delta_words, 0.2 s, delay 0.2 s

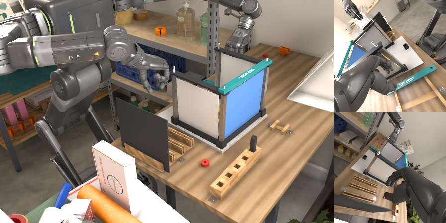R -63 542 948, 8 100 5, 76 -9 64, 23, tips 15 28 125, 24 66 126, 7 66 126, -10 40 66, -22 39 59. L 245 662 1353, 0 100 0, 65 0 76, 36, tips 15 -21 124, 23 -72 126, 6 -72 125, -10 -40 66, -21 -39 59. Base. Camera 1629, -3 56 83, 100 5 0

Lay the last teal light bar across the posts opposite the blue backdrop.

R near 1 tipaway 0t500500500i500500500m500500500r500501499l500500500 L down 87 near 1 tipaway 0 close 1t500500500i500501500m500500500l500500500 B500500500
